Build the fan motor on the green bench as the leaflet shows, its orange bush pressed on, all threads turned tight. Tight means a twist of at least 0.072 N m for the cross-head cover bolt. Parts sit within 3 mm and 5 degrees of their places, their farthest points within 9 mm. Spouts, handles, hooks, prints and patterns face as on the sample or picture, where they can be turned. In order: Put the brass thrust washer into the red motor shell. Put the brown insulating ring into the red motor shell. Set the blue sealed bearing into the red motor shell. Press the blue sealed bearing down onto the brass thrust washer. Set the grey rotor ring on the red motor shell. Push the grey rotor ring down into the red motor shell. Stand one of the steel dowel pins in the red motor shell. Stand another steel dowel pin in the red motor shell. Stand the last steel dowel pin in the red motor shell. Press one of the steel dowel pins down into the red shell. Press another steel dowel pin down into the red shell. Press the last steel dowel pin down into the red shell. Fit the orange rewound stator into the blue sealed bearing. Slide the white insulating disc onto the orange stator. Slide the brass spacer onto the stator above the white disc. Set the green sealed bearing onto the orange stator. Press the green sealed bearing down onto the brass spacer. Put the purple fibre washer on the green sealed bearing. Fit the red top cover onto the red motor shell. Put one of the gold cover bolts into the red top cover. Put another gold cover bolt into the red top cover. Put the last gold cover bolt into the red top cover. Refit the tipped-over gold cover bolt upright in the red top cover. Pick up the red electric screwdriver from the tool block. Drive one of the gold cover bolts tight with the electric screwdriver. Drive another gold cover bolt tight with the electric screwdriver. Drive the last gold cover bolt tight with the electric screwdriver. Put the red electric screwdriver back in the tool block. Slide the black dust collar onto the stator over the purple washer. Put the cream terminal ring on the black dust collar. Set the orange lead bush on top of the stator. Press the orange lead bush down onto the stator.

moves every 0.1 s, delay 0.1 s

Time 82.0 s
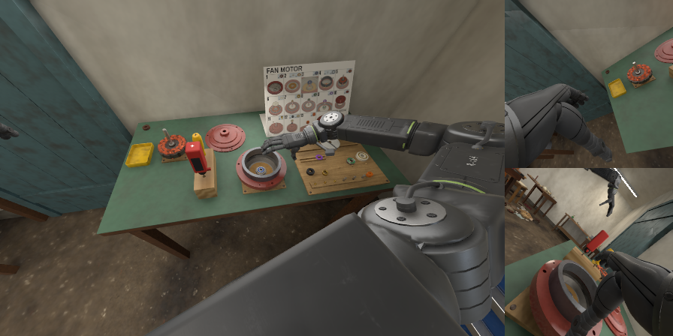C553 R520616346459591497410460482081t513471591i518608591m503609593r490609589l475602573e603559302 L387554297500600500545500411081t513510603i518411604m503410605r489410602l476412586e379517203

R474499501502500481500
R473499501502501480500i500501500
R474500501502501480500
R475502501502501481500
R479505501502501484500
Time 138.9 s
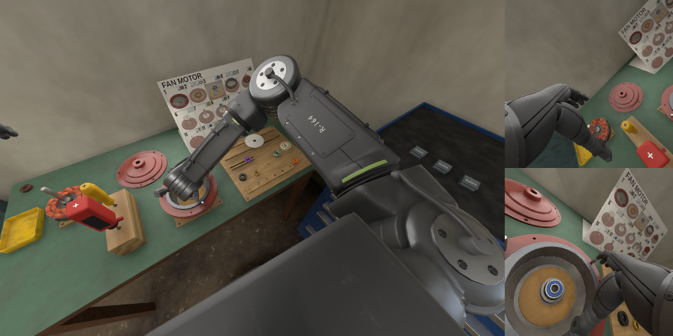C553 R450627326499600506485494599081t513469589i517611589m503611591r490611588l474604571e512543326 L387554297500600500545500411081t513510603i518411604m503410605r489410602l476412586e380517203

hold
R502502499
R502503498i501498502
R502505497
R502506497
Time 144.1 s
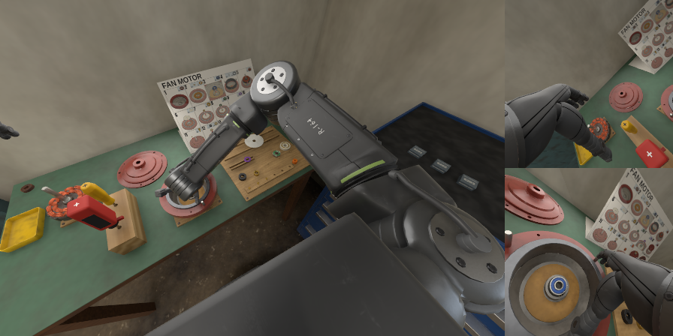C553 R449629326498600503484497599081t512469589i518613587m503611591r490611588l474605571e512545328 L387554298500600500545500411081t513510603i518411604m503410605r489410602l476412586e379517204

R503511500
R502505502
R502498505e506494502
R501490508e507490502
R502486506t499500500e508487502
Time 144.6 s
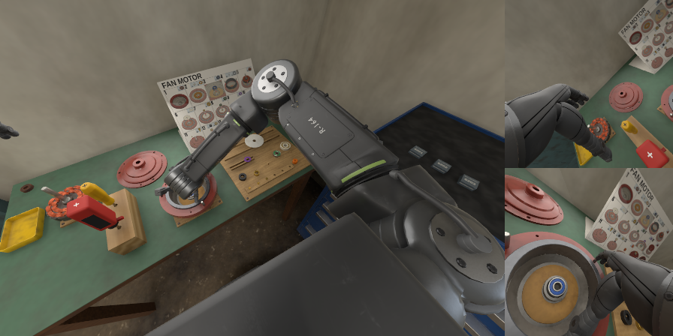C553 R450628327499600502485498599081t515469590i517605593m503611591r490611588l474605571e513543327 L387554297500600500545500411081t513510603i518411604m503410605r489410602l476412586e380517203

R502484503t498499499i500483507
R502482499497496499500t497499499i500490504
R502481498498490500500i500505498
R500484497499483500500i500518492
R498488495500479501500i500519490
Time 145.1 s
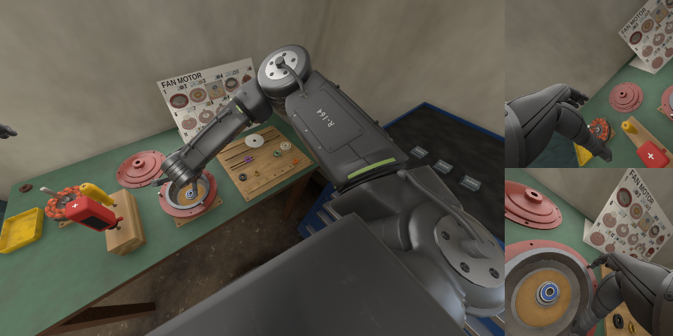C553 R450621327500600498479502598081t513469589i517592600m503611591r490611588l474605571e518538328 L387553297500600500545500411081t513510603i518411604m503410605r489410602l476412586e380517203

R495492493501477501500i500514492
R494495490501476501500e507493501
R493497489501476501500i500503498e506494501
R493498488501476502500e506496501
R493499488501476502500e505498501
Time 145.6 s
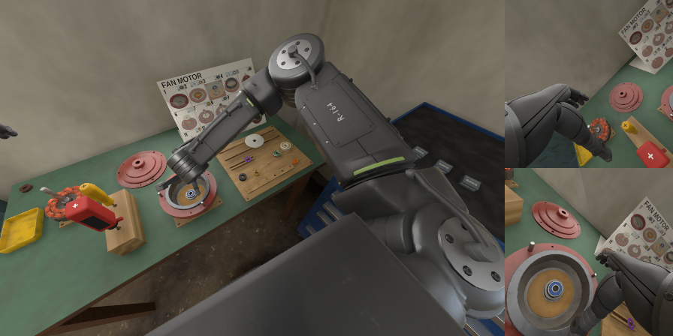C553 R447618324500600499448501585081t513469589i517610590m503611591r490611588l474605571e521535328 L387554297500600500545500411081t513510603i518411604m503410605r489410602l476412586e380517202

R493500488501476502500e505498501
R493500488501475502500
R492500489501476501500
R492500489501476501500
R492501489501476502500
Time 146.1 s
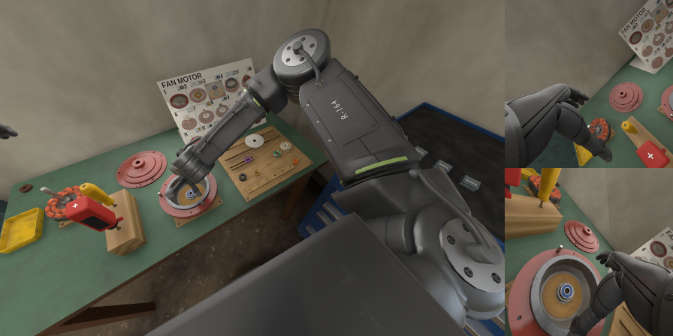C553 R443618319498600500422498562081t513469589i517610590m503611591r490611588l474605571e522534328 L387554297500600500545500411081t513510603i518411604m503410605r489410602l476412586e380517202

R493502489501476502500
R493503489501476502500e498498499
R494505489501476501500
R494506490501476501500
R495509492501478501500
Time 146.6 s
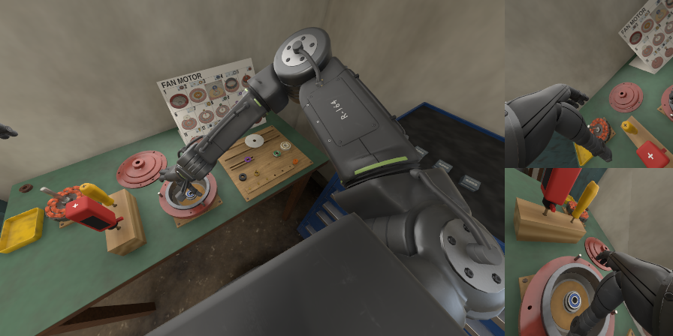C553 R440620315496600501405496531081t513469589i517610590m503611591r490611588l474605571e522533328 L387554297500600500545500411081t513510603i518411604m503410605r489410602l476412586e380517202

R497511494500482501500
R499510496500488501500
hold
hold
hold
